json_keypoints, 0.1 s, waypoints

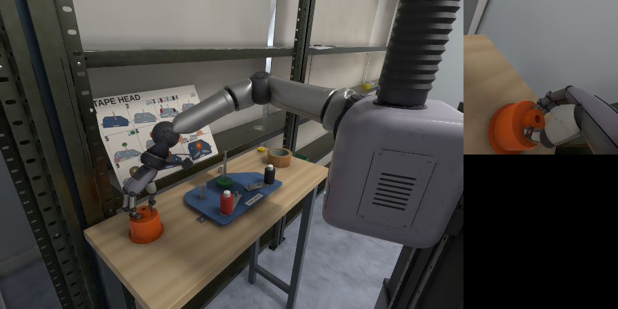R 543 31 971, 0 0 -100, 33 94 0, 24, tips 13 20 104, 20 57 105, 5 57 105, -8 34 53. Base. Camera 148 439 1370, 33 -85 -41, -93 -37 2
{"arm": {"points": [543.2, 31.0, 1090.9, 535.7, 10.4, 970.9, 550.2, 52.0, 970.9], "thumb": [13.0, 20.0, 104.2], "index": [19.8, 56.7, 105.0], "middle": [5.4, 56.9, 104.7], "ring": [-8.1, 34.0, 53.0]}, "base": [0.0, 0.0, 0.000]}

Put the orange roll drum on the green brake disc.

{"arm": {"points": [533.7, 6.5, 1133.7, 528.6, -7.5, 1013.7, 538.7, 20.5, 1013.7], "thumb": [13.9, 33.1, 101.0], "index": [18.8, 50.6, 104.0], "middle": [5.4, 49.9, 102.7], "ring": [-8.2, 34.0, 51.4]}, "base": [0.8, -0.1, 0.000]}
